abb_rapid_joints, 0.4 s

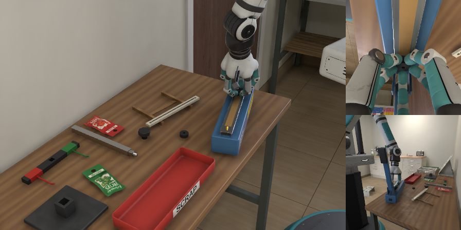R joints -43 34 124 -37 30 93, 412 223 89, 17 -26 -95, 94 -26 24, 21, tips 0 -17 145, 16 -6 144, 10 16 145, -12 15 145, -18 -6 146. Torso joints 730. Base. Camera -346 1079 731, 66 -52 -54, -63 -78 -3
MoveAbsJ [-42.9,33.9,123.7,-37.2,30.3,93.3], vmax, fine, tool0;
g_MoveTo 21.0;
Set_thumb [0.0,-17.2,145.2];
Set_index [16.0,-5.7,143.8];
Set_middle [10.2,15.8,145.0];
Set_ring [-12.4,15.1,145.4];
Set_little [-17.9,-6.4,146.4];
Set_torso [729.9];
Set_base [0.0,0.0,0.0];

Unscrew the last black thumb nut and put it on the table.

MoveAbsJ [-42.9,34.2,123.5,-37.2,30.7,45.5], vmax, fine, tool0;
g_MoveTo 5.5;
Set_thumb [0.0,-11.4,142.3];
Set_index [10.5,-3.7,141.3];
Set_middle [7.1,7.6,141.8];
Set_ring [-5.4,9.1,141.4];
Set_little [-7.4,-2.3,140.6];
